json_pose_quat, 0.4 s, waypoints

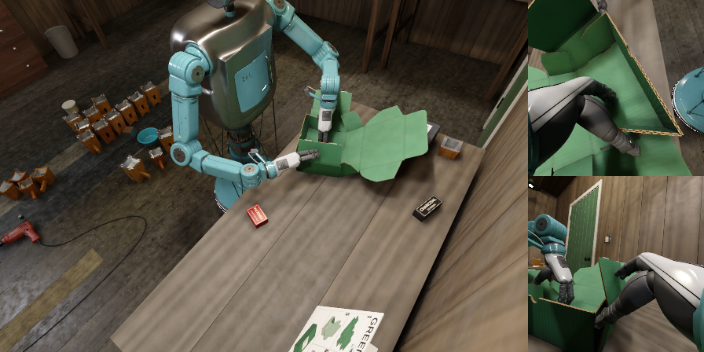R 461 -129 907, 15 85 -51, 74 24 63, 89, tips 13 -5 125, 20 97 127, 4 100 126. L 411 79 836, -24 28 -93, -52 77 37, 96, tips 15 12 123, 22 -106 124, 4 -96 126. Base. Camera 876 -799 1804, -43 45 -79, 79 60 -9
{"right": {"position": [0.461, -0.129, 0.907], "rotation": [0.142, -0.391, -0.775, -0.476], "gripper": 0.089, "thumb": [0.013, -0.005, 0.125], "index": [0.020, 0.097, 0.127], "middle": [0.004, 0.100, 0.126]}, "left": {"position": [0.411, 0.079, 0.836], "rotation": [0.074, 0.291, -0.938, -0.175], "gripper": 0.096, "thumb": [0.015, 0.012, 0.123], "index": [0.022, -0.106, 0.124], "middle": [0.004, -0.096, 0.126]}, "base": [0.000, 0.000, 0.000]}

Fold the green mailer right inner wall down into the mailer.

{"right": {"position": [0.461, -0.109, 0.898], "rotation": [0.149, -0.380, -0.844, -0.348], "gripper": 0.076, "thumb": [0.015, 0.000, 0.126], "index": [0.021, 0.096, 0.127], "middle": [0.004, 0.099, 0.126]}, "left": {"position": [0.409, 0.081, 0.830], "rotation": [0.079, 0.280, -0.939, -0.183], "thumb": [0.015, 0.011, 0.123], "index": [0.021, -0.106, 0.124], "middle": [0.005, -0.122, 0.122]}}
